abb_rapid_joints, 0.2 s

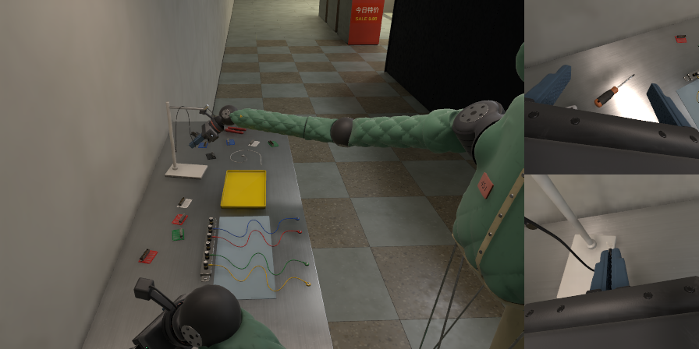R joints 51 53 -31 47 -95 47 -37, 991 -838 949, 79 10 -61, 12 -99 0, 3. L joints 49 44 -29 101 -117 71 0, 919 302 1119, 63 -42 -66, -55 -83 0, 110. Torso joints 716. Base. Camera 725 803 1721, -2 -87 -49, -100 2 0
T_ROB_R: MoveAbsJ [51.4,53.4,-30.5,47.1,-95.2,46.7,-37.0], vmax, fine, tool0;
T_ROB_R: g_MoveTo 3.2;
T_ROB_L: MoveAbsJ [48.5,44.0,-29.4,100.6,-116.8,71.0,-0.3], vmax, fine, tool0;
T_ROB_L: g_MoveTo 110.0;
Set_torso [716.1];
Set_base [0.0,0.0,0.0];

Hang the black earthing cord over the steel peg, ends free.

T_ROB_R: MoveAbsJ [51.4,53.4,-30.6,47.1,-95.2,46.7,-37.1], vmax, fine, tool0;
T_ROB_R: g_MoveTo 0.0;
Set_base [0.0,0.1,0.0];
